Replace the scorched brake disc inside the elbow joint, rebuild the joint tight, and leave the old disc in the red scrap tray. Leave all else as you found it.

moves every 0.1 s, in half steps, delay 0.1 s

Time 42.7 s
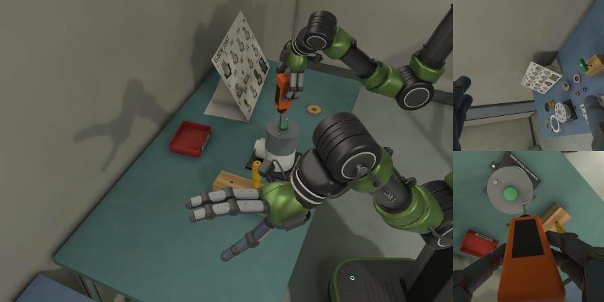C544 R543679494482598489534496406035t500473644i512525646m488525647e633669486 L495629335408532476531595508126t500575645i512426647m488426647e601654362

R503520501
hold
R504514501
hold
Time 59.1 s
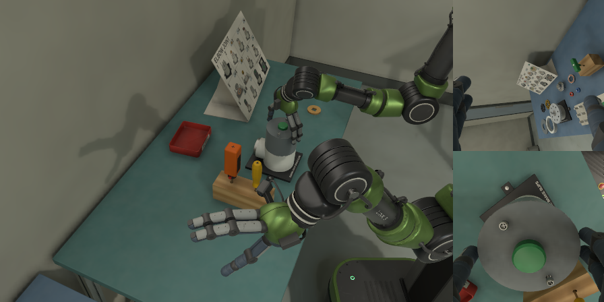C544 R547722503500600500558500418112t500435646i512563647m488564647e642683487 L495642335408532476531595508126t500575645i512426647m488426647e601667362

Rt500504500i500495500m500496500
Rt500504500i500495500m500496500
Rt500502500i500501500m500496500
Rt500503500i500498500m500499500
Rt500516502i500487502m500489502
Rt500529501i500477502m500479502
Rt500535500i500472501m500473501
hold
Rt500534498i500471500m500472500
hold
Rt500534499
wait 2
R502496499
R503490501
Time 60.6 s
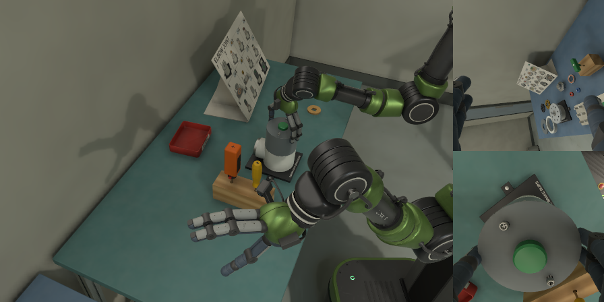C544 R547723503501600500557500418102t500441645i512560647m488560647e642683487 L495642335408532476531595508126t500575645i512426647m488426647e601667362

R503478501
R503464501
R502448499
R502438499
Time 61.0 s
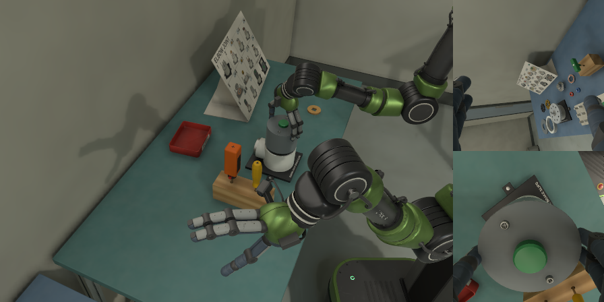C544 R547718503500600500558500418102t500441645i512560647m488560647e641683487 L495642335408532476531595508126t500575645i512426647m488426647e601667362

R502432499
R503432501
R503432501
R502434506
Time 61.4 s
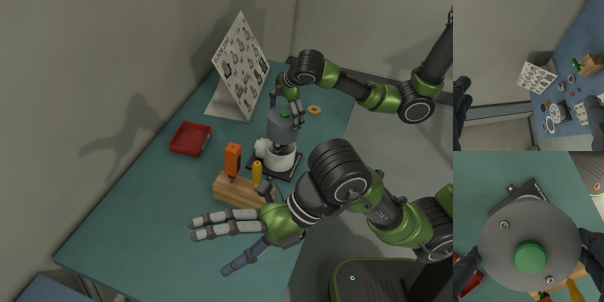C544 R547706503500600500558500418102t500441645i512560647m488560647e638682487 L495642335408532476531595508126t500575645i512426647m488426647e601667362

R503444533
R506460564
R508478599
R509492620
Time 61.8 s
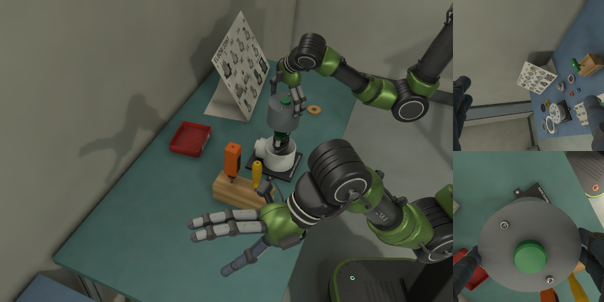C544 R547699512500600500558500418102t500441645i512560647m488560647e634682489 L495642335408532476531595508126t500575645i512426647m488426647e601667362

R509506631
R510516633
R511526632
R511534630
